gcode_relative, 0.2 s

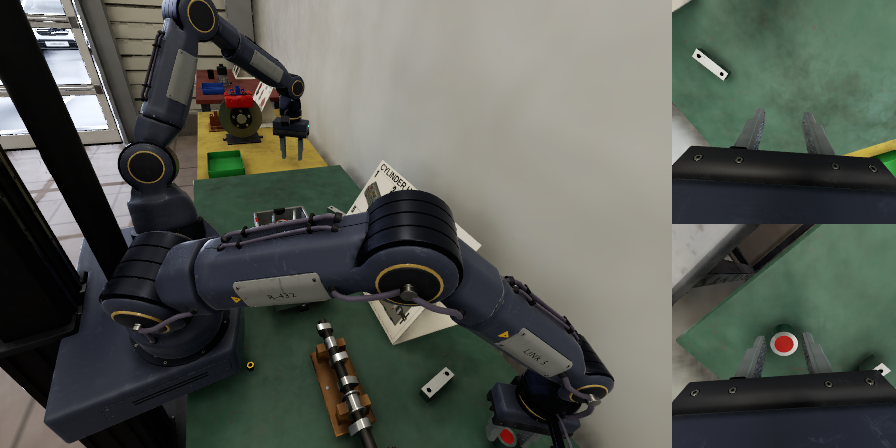R 521 -528 32, 0 0 -100, -80 61 0, 44. L 470 370 206, 0 0 -100, -80 60 0, 46. Base. Camera 122 -570 629, 41 71 -58, 88 -46 5

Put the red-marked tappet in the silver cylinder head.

T1 G91 G1 X0.0 Y0.0 Z0.0 A0.0 B0.0 C0.0 S18.6
